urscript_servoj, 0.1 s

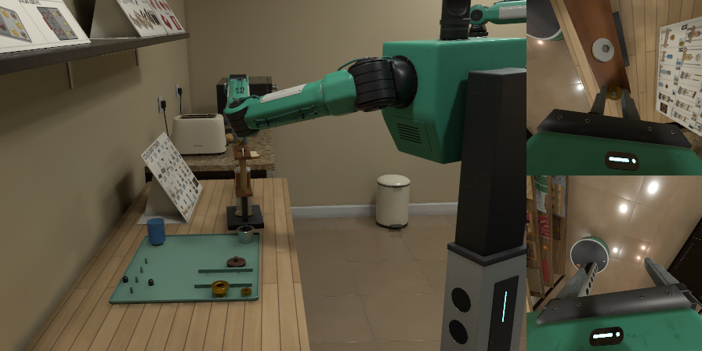R joints 17 116 -4 125 118 -87 29, 374 -446 1349, 0 0 -100, 0 -100 0, 110. L joints 70 33 -58 64 66 -100 156, 744 322 1136, 0 0 -100, 74 68 0, 27. Torso joints 836. Camera -974 1066 1555, 86 -42 -29, -44 -90 -3
servoj([0.2950, 2.0167, -0.0687, 2.1788, 2.0613, -1.5233, 0.5146]) # right
rq_move(0) # right
servoj([1.2234, 0.5769, -1.0172, 1.1132, 1.1448, -1.7417, 2.7309]) # left
rq_move(192) # left
set_torso([0.836])

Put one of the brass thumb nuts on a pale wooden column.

servoj([0.2987, 2.0167, -0.0707, 2.1797, 2.0619, -1.5242, 0.5145]) # right
servoj([1.2144, 0.5845, -1.0160, 1.1293, 1.1466, -1.7421, 2.7381]) # left
rq_move(215) # left
